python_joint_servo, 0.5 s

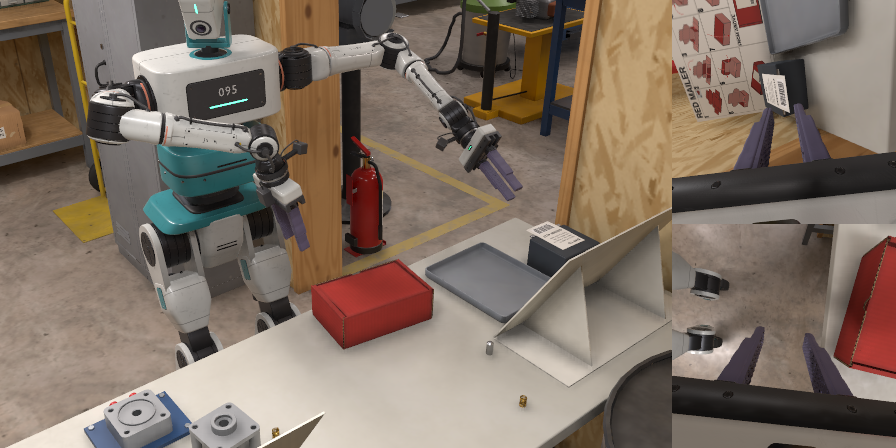R joints 107 22 -110 97 110 -61 -23, 451 -4 945, 0 26 -97, 100 2 0, 55. L joints 92 91 -111 97 55 -13 -55, 568 548 953, 87 2 -50, -50 -1 -87, 29. Torso joints 364. Base. Camera 1757 -737 1812, -73 47 -49, 55 84 -2
right.servo_j([1.859, 0.381, -1.916, 1.684, 1.921, -1.070, -0.400])
right.gripper.move(0.055)
left.servo_j([1.605, 1.597, -1.943, 1.696, 0.963, -0.222, -0.954])
left.gripper.move(0.029)
torso.move(0.364)
base.move(0.000, 0.000, 0.000)

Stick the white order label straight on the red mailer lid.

right.servo_j([1.830, 0.376, -1.905, 1.598, 1.932, -1.097, -0.467])
left.servo_j([1.579, 1.558, -1.967, 1.658, 0.689, -0.160, -0.669])
